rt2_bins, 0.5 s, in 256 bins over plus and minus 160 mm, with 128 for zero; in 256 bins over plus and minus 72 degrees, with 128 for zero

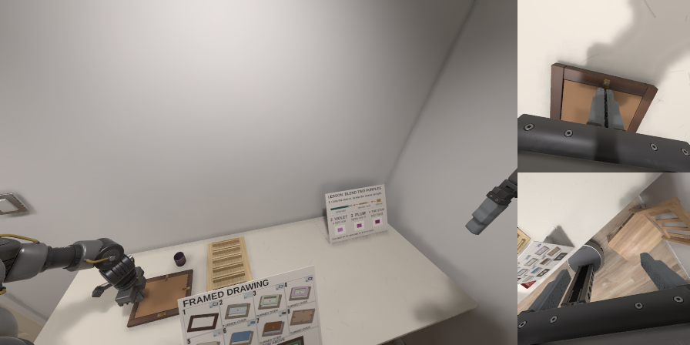R 451 -380 564, 0 0 -100, 0 -100 0, 110. L 329 559 34, 0 0 -100, 88 47 0, 2. Base. Head 14 32. Camera 135 21 822, 82 21 -53, 25 -97 0

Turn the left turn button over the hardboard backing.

0 128 128 128 128 128 128 0 119 146 129 128 128 127 255 128 128 128 128 128
